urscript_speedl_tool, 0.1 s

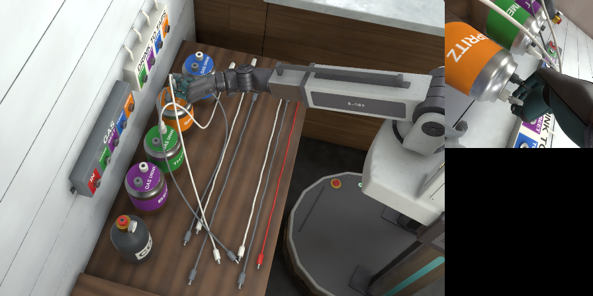R -150 1181 902, -86 13 49, -50 -2 -87, 11, tips 13 33 122, 23 58 122, 5 59 123, -8 28 64, -17 31 57. Base. Camera 2155, 0 87 49, 100 0 0

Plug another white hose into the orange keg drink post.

speedl(in_tool([0.022, -0.001, 0.004, -0.01, 0.05, 0.05]), a=5)
rq_move(255)
set_thumb([0.000, 0.000, 0.000])
set_index([0.000, 0.000, 0.000])
set_middle([0.000, 0.000, 0.000])
set_ring([0.000, 0.000, 0.000])
set_little([0.000, 0.000, 0.000])
set_base([0.000, 0.000, 0.00])
